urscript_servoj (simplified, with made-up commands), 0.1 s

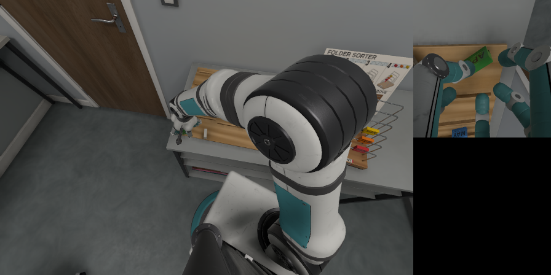R joints -68 26 114 -8 25 19, 280 495 76, 15 20 -97, 55 80 25, 32, tips 0 -27 147, 41 -13 147, 13 18 146, -13 18 147, -40 -13 146. Torso joints 641. Base. Camera -6 220 765, 37 21 -90, 49 -87 0
servoj([-1.1787, 0.4531, 1.9983, -0.1361, 0.4449, 0.3292])
rq_move(204)
set_thumb([0.000, -0.027, 0.147])
set_index([0.041, -0.013, 0.147])
set_middle([0.013, 0.018, 0.146])
set_ring([-0.013, 0.018, 0.147])
set_little([-0.040, -0.013, 0.146])
set_torso([0.641])
set_base([0.000, 0.000, 0.0000])

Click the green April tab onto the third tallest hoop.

servoj([-1.1752, 0.4558, 2.0043, -0.1246, 0.4236, 0.3136])
rq_move(203)
set_index([0.040, -0.013, 0.147])
set_middle([0.014, 0.018, 0.146])
set_base([0.000, 0.000, -0.0001])
